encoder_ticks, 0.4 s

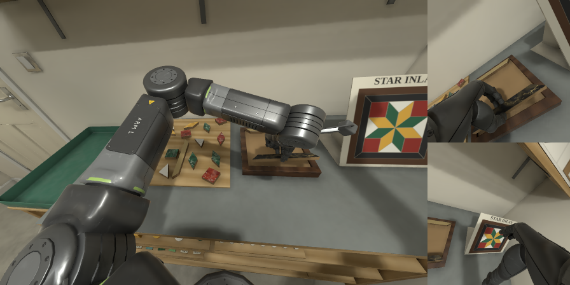R joints 133 18 -81 57 -96 95 -142, 600 -117 1228, 0 0 -100, 100 0 0, 96, tips 15 -12 123, 21 106 124, 4 106 125, -13 107 122, -28 104 102. L joints 116 26 -104 108 67 -90 115, 526 84 916, 4 -7 -100, -86 -51 0, 16, tips 15 -31 124, 23 -62 125, 7 -62 125, -10 -43 56, -22 -42 51. Torso joints 199. Base. Head 36 35. Camera 136 52 1290, 58 48 -66, 58 -81 -8
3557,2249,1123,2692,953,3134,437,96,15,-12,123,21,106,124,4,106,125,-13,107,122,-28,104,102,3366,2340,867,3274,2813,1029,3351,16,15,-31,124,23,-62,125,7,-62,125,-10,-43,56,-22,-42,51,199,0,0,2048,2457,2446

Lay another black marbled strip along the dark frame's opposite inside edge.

3557,2249,1123,2692,953,3134,437,96,15,-12,123,21,106,124,4,106,125,-13,107,122,-28,104,102,3366,2344,867,3277,2812,1030,3350,1,17,-50,118,23,-53,122,6,-54,121,-10,-43,56,-21,-41,52,199,0,0,2048,2457,2446
